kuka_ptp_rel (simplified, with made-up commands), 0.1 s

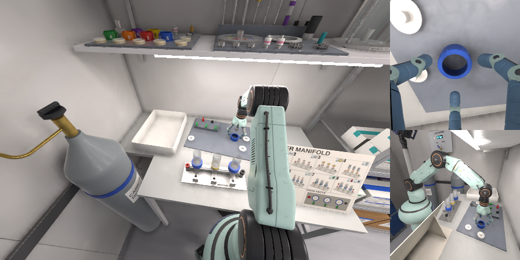R joints 40 51 73 3 52 -47, 471 -401 67, 0 -1 -100, 100 10 0, 73, tips 0 -44 146, 39 22 147, -39 22 146. Torso joints 318. Base. Camera 41 170 724, 63 -35 -69, -48 -87 0

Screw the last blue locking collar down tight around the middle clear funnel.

PTP_REL {A1 -0.01, A2 0.42, A3 -0.08, A4 0.03, A5 -0.32, A6 -2.30}
